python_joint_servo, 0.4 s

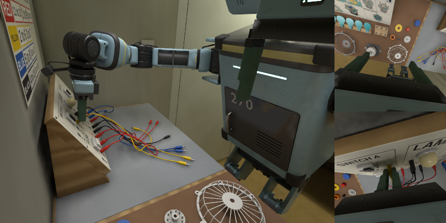R joints 106 36 -77 79 80 -95 41, 599 -238 183, 12 0 -99, 1 -100 0, 10. L joints 148 47 -98 109 122 -101 63, 398 220 369, 0 0 -100, 0 -100 0, 110. Torso joints 463. Base. Camera 621 319 441, -47 -79 -41, -87 48 7
right.servo_j([1.843, 0.621, -1.340, 1.379, 1.402, -1.661, 0.721])
right.gripper.move(0.010)
left.servo_j([2.590, 0.818, -1.711, 1.895, 2.129, -1.763, 1.101])
left.gripper.move(0.110)
torso.move(0.463)
base.move(0.000, 0.000, 0.000)

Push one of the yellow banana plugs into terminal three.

right.servo_j([1.843, 0.623, -1.340, 1.381, 1.402, -1.661, 0.721])
right.gripper.move(0.025)
